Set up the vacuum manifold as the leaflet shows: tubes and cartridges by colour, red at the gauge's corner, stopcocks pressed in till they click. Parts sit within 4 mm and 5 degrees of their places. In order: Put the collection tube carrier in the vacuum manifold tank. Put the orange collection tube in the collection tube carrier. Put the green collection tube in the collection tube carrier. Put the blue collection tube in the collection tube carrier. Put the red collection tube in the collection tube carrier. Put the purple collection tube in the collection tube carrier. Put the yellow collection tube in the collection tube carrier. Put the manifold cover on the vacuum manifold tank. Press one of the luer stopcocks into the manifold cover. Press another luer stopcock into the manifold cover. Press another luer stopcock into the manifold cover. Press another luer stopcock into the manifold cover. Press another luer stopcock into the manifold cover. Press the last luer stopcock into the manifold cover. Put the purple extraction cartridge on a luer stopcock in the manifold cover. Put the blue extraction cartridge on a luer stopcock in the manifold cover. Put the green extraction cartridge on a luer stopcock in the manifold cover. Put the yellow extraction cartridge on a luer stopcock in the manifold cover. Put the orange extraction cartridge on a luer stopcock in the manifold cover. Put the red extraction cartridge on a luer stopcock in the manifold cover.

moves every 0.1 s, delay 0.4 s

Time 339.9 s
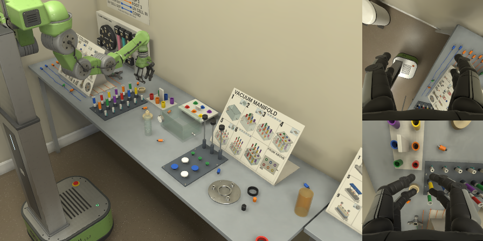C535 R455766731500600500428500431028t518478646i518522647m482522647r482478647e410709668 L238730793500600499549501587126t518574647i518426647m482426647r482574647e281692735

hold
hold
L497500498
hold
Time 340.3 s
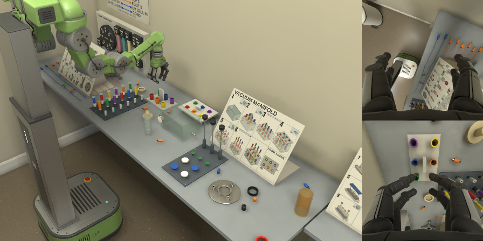C535 R470766732500600500424500435028t518478646i518522647m482522647r482478647e421710670 L257730805500600499553501585126t518574647i518426647m482426647r482574647e296692745

hold
hold
hold
hold
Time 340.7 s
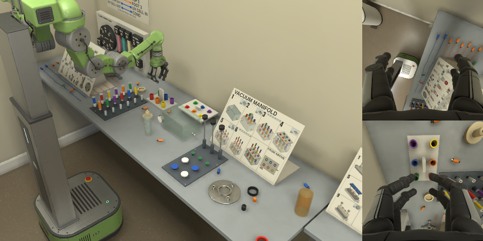C535 R468765731501600500424501435028t518478646i518522647m482522647r482478647e421710670 L255730805501600500553500585126t518574647i518426647m482426647r482574647e296692745

hold
R499501496
R500504495
R501507496500501500500 L501499499
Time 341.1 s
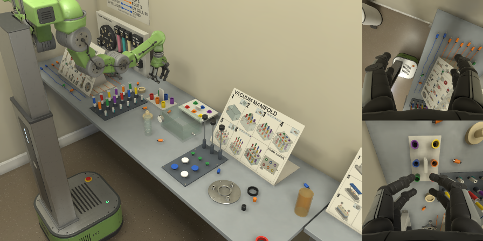C535 R470766731500600500424500435028t518478646i518522647m482522647r482478647e422709671 L257730806500600499553501585126t518574647i518426647m482426647r482574647e297692745

R501506498
R500503498
hold
hold
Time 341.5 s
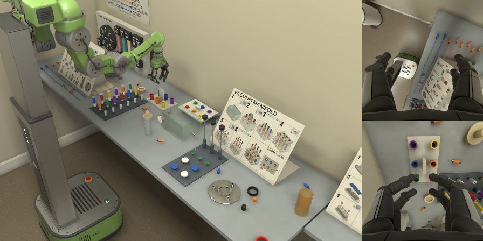C535 R469767730500600500424500435028t518478646i518522647m482522647r482478647e421710670 L256730805500600499553500585126t518574647i518426647m482426647r482574647e296692745

hold
hold
R500500499
hold
